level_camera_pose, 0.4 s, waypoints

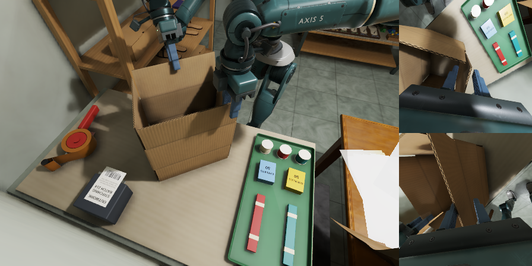R -82 384 541, 20 85 -49, -29 53 80, 38. L 75 379 354, 1 100 -4, 35 -4 -94, 34. Base. Camera 682, -1 81 59, 100 1 0
R480596385520585451471553580038 L519595339501600496535496406034 B500500500

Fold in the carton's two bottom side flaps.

R475579382521586453444550567083 L520583346501600501569500428034
